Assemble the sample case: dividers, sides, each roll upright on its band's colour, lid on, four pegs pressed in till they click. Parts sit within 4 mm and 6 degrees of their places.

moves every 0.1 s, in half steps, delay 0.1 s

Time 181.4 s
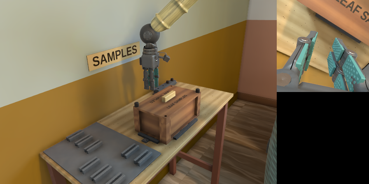C524 R513596490499600499456499410032e606466462

R537518592e527530544
R536516594e527530544
R538518595e525532542
R538518595e524534541
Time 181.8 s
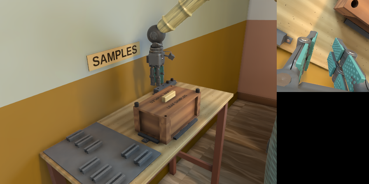C524 R520599508499600499456499410032e611471470

R538518595e522534540
R537518592e522536540
R537518592e521538539
R538518595501498498500e519540537
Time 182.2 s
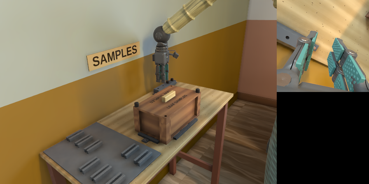C524 R528603528499600499456499410032e616479479

R538516595e517542536
R536518591e516542535
R533516581e512538530
R524512564e508530522
